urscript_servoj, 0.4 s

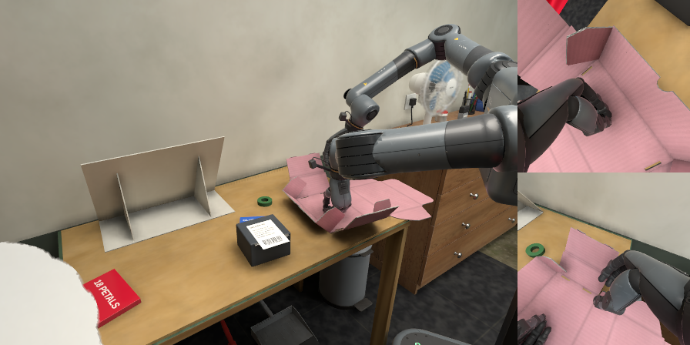R joints 104 83 -123 110 -104 40 -79, 528 -233 130, 0 41 -91, 77 -59 -26, 28, tips 16 24 123, 26 69 125, 6 69 124, -13 41 66. L joints 76 25 -91 96 77 -71 -135, 504 -80 25, 44 -41 -80, 59 -54 60, 0, tips 16 -37 123, 24 -48 123, 6 -45 121, -13 -51 121. Torso joints 615. Base. Camera 291 859 592, 41 -82 -41, -90 -43 -3
servoj([1.8205, 1.4418, -2.1443, 1.9265, -1.8157, 0.6981, -1.3718]) # right
rq_move(179) # right
set_thumb([0.016, 0.024, 0.123]) # right
set_index([0.026, 0.069, 0.125]) # right
set_middle([0.006, 0.069, 0.124]) # right
set_ring([-0.013, 0.041, 0.066]) # right
servoj([1.3289, 0.4300, -1.5905, 1.6681, 1.3403, -1.2465, -2.3490]) # left
rq_move(255) # left
set_thumb([0.016, -0.037, 0.123]) # left
set_index([0.024, -0.048, 0.123]) # left
set_middle([0.006, -0.045, 0.121]) # left
set_ring([-0.013, -0.051, 0.121]) # left
set_torso([0.615])
set_base([0.000, 0.000, 0.0000])

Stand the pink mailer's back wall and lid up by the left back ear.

servoj([1.7651, 1.6180, -2.1325, 1.9926, -1.8259, 0.7239, -1.5115]) # right
set_index([0.025, 0.069, 0.125]) # right
servoj([1.3205, 0.4189, -1.6003, 1.6468, 1.3334, -1.2355, -2.3547]) # left
rq_move(254) # left
set_thumb([0.017, -0.041, 0.122]) # left
set_index([0.024, -0.051, 0.125]) # left
set_middle([0.006, -0.053, 0.124]) # left
set_base([0.000, 0.000, -0.0001])
